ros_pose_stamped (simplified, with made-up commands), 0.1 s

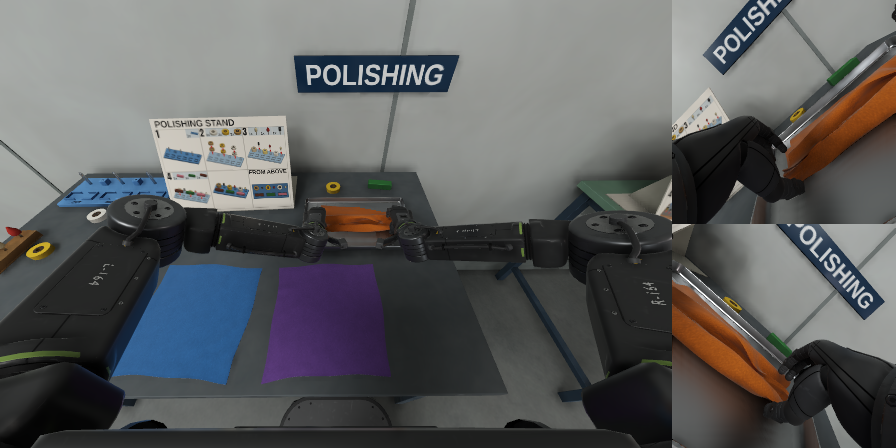R 613 -176 31, 44 0 -90, 90 0 44, 40, tips 12 13 105, 18 66 106, 4 65 105, -11 67 103, -23 67 92. L 613 46 31, 45 0 -90, -90 -1 -45, 26, tips 13 -12 105, 13 -66 105, 5 -36 61, -8 -34 52, -18 -33 48. Base. Head 0 48. Camera 134 -1 565, 67 0 -75, 0 -100 0
right_pose: {position: {x: 0.6134, y: -0.1756, z: 0.0312}, orientation: {x: 0.688, y: 0.689, z: 0.162, w: 0.160}}
right_gripper: {position: 0.0400}
right_thumb: {thumb_x: 0.0123, thumb_y: 0.0130, thumb_z: 0.1048}
right_index: {index_x: 0.0180, index_y: 0.0659, index_z: 0.1055}
right_middle: {middle_x: 0.0037, middle_y: 0.0653, middle_z: 0.1054}
right_ring: {ring_x: -0.0107, ring_y: 0.0674, ring_z: 0.1026}
right_little: {little_x: -0.0234, little_y: 0.0672, little_z: 0.0919}
left_pose: {position: {x: 0.6125, y: 0.0456, z: 0.0313}, orientation: {x: -0.691, y: 0.686, z: -0.162, w: 0.161}}
left_gripper: {position: 0.0260}
left_thumb: {thumb_x: 0.0125, thumb_y: -0.0124, thumb_z: 0.1046}
left_index: {index_x: 0.0128, index_y: -0.0656, index_z: 0.1053}
left_middle: {middle_x: 0.0048, middle_y: -0.0364, middle_z: 0.0615}
left_ring: {ring_x: -0.0081, ring_y: -0.0339, ring_z: 0.0517}
left_little: {little_x: -0.0178, little_y: -0.0332, little_z: 0.0480}
base: {forward: 0.0000, left: 0.0000, turn_left: 0.000}
head: {pan: -0.001, tilt: 0.838}

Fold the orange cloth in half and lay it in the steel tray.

right_pose: {position: {x: 0.6105, y: -0.1770, z: 0.0373}, orientation: {x: 0.693, y: 0.694, z: 0.141, w: 0.138}}
right_gripper: {position: 0.0441}
right_thumb: {thumb_x: 0.0123, thumb_y: 0.0111, thumb_z: 0.1049}
right_index: {index_x: 0.0180, index_y: 0.0681, index_z: 0.1054}
right_middle: {middle_x: 0.0037, middle_y: 0.0682, middle_z: 0.1053}
right_ring: {ring_x: -0.0105, ring_y: 0.0687, ring_z: 0.1025}
right_little: {little_x: -0.0237, little_y: 0.0694, little_z: 0.0920}
left_pose: {position: {x: 0.6098, y: 0.0471, z: 0.0377}, orientation: {x: -0.696, y: 0.691, z: -0.139, w: 0.139}}
left_gripper: {position: 0.0293}
left_thumb: {thumb_x: 0.0125, thumb_y: -0.0103, thumb_z: 0.1044}
left_index: {index_x: 0.0124, index_y: -0.0685, index_z: 0.1051}
left_middle: {middle_x: 0.0048, middle_y: -0.0364, middle_z: 0.0619}
left_ring: {ring_x: -0.0081, ring_y: -0.0338, ring_z: 0.0529}
left_little: {little_x: -0.0178, little_y: -0.0332, little_z: 0.0496}
base: {forward: 0.0000, left: -0.0001, turn_left: 0.000}
